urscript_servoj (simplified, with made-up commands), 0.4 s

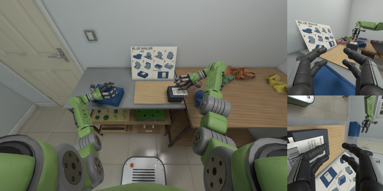R joints 25 40 39 21 120 -156 -31, 612 -252 1013, 0 79 -61, 0 61 79, 36, tips 18 -26 147, 18 26 147, -18 26 147, -18 -26 146. L joints 33 3 35 59 128 -114 47, 586 222 1008, 50 -87 0, -87 -50 4, 42, tips 19 29 146, 18 -29 147, -18 -29 147, -18 29 147. Torso joints 697. Base. Camera 109 -2 1536, 61 1 -79, 1 -100 0
right: servoj([0.4430, 0.6929, 0.6757, 0.3699, 2.0862, -2.7274, -0.5383])
right: rq_move(183)
right: set_thumb([0.018, -0.026, 0.147])
right: set_index([0.018, 0.026, 0.147])
right: set_middle([-0.018, 0.026, 0.147])
right: set_ring([-0.018, -0.026, 0.146])
left: servoj([0.5722, 0.0575, 0.6162, 1.0275, 2.2307, -1.9840, 0.8249])
left: rq_move(170)
left: set_thumb([0.019, 0.029, 0.146])
left: set_index([0.018, -0.029, 0.147])
left: set_middle([-0.018, -0.029, 0.147])
left: set_ring([-0.018, 0.029, 0.147])
set_torso([0.697])
set_base([0.000, 0.000, 0.0000])

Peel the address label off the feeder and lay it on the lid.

right: servoj([0.4400, 0.6844, 0.6871, 0.3721, 2.0869, -2.7281, -0.5327])
right: rq_move(182)
left: servoj([0.5759, 0.0604, 0.6144, 1.0238, 2.2356, -1.9890, 0.8256])
set_base([0.001, -0.086, -0.0014])
